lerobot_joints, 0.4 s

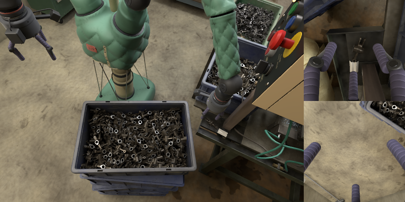R joints -35 25 19 75 -17 74 41, 491 67 396, 0 0 -100, 0 100 0, 102. L joints 65 20 24 78 -13 40 57, 258 683 99, 0 0 -100, -91 -40 0, 63. Torso joints 253. Camera 730 590 871, -46 -20 -87, -46 89 4
{"right_j1.pos": -34.6, "right_j2.pos": 24.6, "right_j3.pos": 18.8, "right_j4.pos": 74.8, "right_j5.pos": -17.0, "right_j6.pos": 74.2, "right_j7.pos": 41.1, "right_grip.pos": 100, "left_j1.pos": 65.1, "left_j2.pos": 20.2, "left_j3.pos": 24.1, "left_j4.pos": 78.3, "left_j5.pos": -12.7, "left_j6.pos": 39.6, "left_j7.pos": 57.2, "left_grip.pos": 62, "t1.pos": 253.1}

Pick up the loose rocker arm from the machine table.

{"right_j1.pos": -34.6, "right_j2.pos": 24.6, "right_j3.pos": 18.8, "right_j4.pos": 74.8, "right_j5.pos": -17.0, "right_j6.pos": 74.2, "right_j7.pos": 41.1, "right_grip.pos": 100, "left_j1.pos": 66.1, "left_j2.pos": 24.1, "left_j3.pos": 25.2, "left_j4.pos": 75.2, "left_j5.pos": -12.7, "left_j6.pos": 37.3, "left_j7.pos": 71.3, "left_grip.pos": 62, "t1.pos": 253.1}
